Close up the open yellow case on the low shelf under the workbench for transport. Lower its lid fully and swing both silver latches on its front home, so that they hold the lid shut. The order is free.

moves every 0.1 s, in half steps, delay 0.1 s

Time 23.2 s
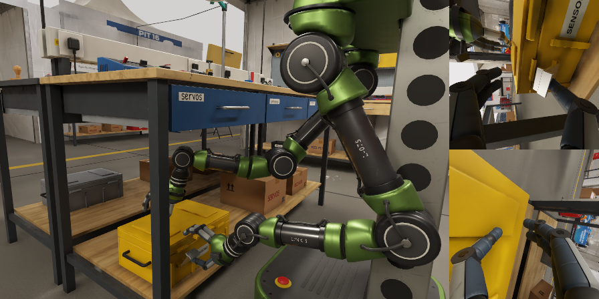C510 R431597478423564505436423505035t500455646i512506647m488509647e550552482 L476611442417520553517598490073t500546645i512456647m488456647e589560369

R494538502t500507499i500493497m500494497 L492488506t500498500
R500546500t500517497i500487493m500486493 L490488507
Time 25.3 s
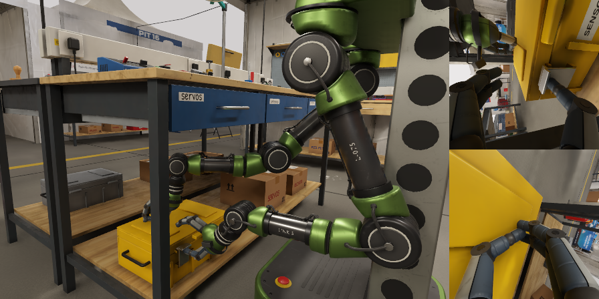C510 R431605478427568504432426503000t500493639i512498644m488498644e545547482 L470607446418524552520597487073t500546646i512456647m488456647e583564373

R507518495m500504502 L538512478
R509494499i500502501 L570524488506504508500
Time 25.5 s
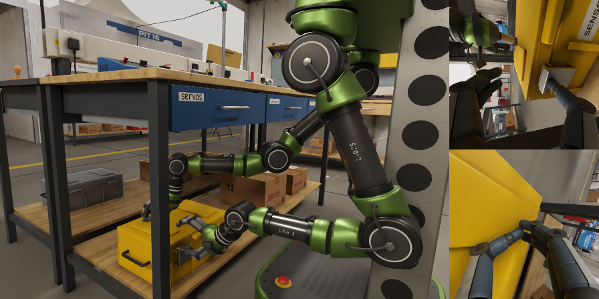C510 R430605478427568504432426503000t500491639i512501645m488501645e545547482 L470607446418522553519597488073t500546647i512456647m488456647e584564373

R512470504t500490503i500494497m500494497 L593532507503508505500t500499499
R527462528t500502498i500485492m500486492 L598538546502514503500
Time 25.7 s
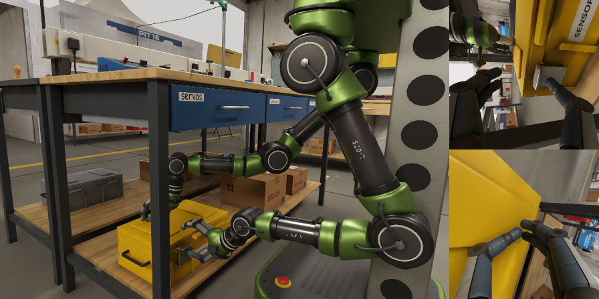C510 R430604478426567504433426504000t500486640i512503646m488502646e545548482 L476609445418520553517598489072t500545647i512456647m488456647e587562370

R541462554499504506500t500514493i500481489m500482489 L595542575501516502500t500500499
R555472581i500487492m500487492 L590544596501518502500t500501499
